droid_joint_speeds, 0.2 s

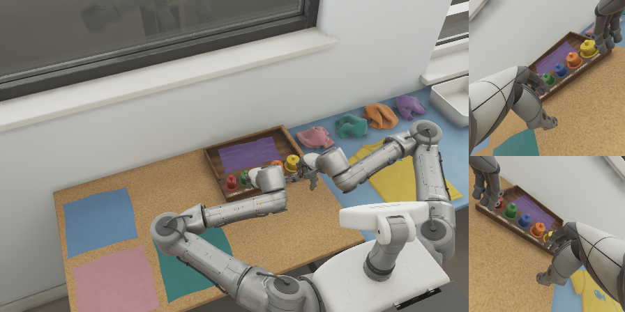R joints 82 54 -70 141 58 -98 104, 534 -88 138, 0 0 -100, 100 -4 0, 61, tips 12 12 134, 25 90 135, 6 89 135, -11 90 132. L joints 72 51 -58 139 55 -103 92, 542 87 138, 0 1 -100, -100 4 0, 61, tips 12 -12 134, 24 -90 135, 7 -90 135, -11 -91 131. Torso joints 562. Base. Camera -309 506 1338, 64 -24 -73, -37 -93 -2

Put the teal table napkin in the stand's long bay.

[0.00, 0.00, 0.00, 0.00, 0.00, 0.00, 0.00, 0.41, 0.000, 0.000, 0.000, 0.000, 0.000, 0.000, 0.000, 0.000, 0.000, 0.000, 0.000, 0.000, 0.00, 0.00, 0.00, 0.00, 0.00, 0.00, 0.00, 0.41, 0.000, 0.000, 0.000, 0.000, 0.000, 0.000, 0.000, 0.000, 0.000, 0.000, 0.000, 0.000, 0.000, -0.024, 0.116, 0.00]
